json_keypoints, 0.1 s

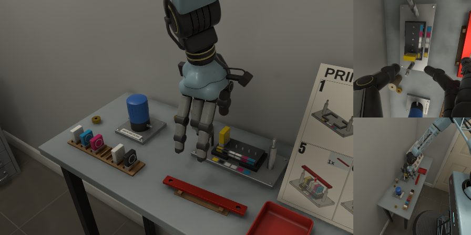R 546 -379 114, 21 -9 -97, -97 12 -22, 57, tips 0 -40 176, 30 113 166, 0 39 177, -30 112 166. Camera -22 -605 536, 71 42 -56, 47 -88 -6
{"arm": {"points": [520.9, -367.9, 230.5, 583.5, -383.5, 122.3, 509.5, -374.2, 105.2], "thumb": [0.0, -40.3, 175.7], "index": [30.3, 112.8, 166.0], "middle": [0.0, 39.5, 177.5], "ring": [-30.3, 112.0, 166.4]}}

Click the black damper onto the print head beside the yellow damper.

{"arm": {"points": [494.9, -335.4, 234.3, 563.8, -358.1, 131.0, 489.0, -349.9, 109.0], "thumb": [0.0, -41.9, 175.7], "index": [30.3, 123.0, 157.9], "middle": [0.0, 40.0, 177.9], "ring": [-30.3, 123.2, 158.3]}}
